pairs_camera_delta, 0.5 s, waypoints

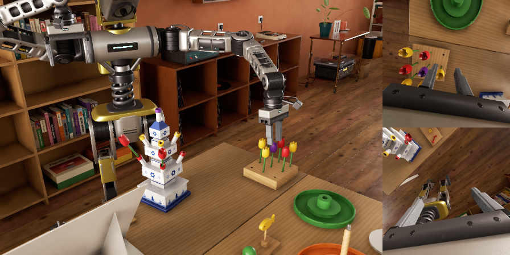R -412 -230 1225, 3 92 40, -94 16 -29, 110. L 294 42 1268, 9 95 30, -75 26 -61, 38. Base. Camera 1505, -3 -92 -40

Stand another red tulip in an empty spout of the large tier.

R: position x=+0 y=+0 z=+0 | L: position x=+56 y=+5 z=+39 rotation rx=-0.2 ry=-3.4 rz=+0.1 grip=-3
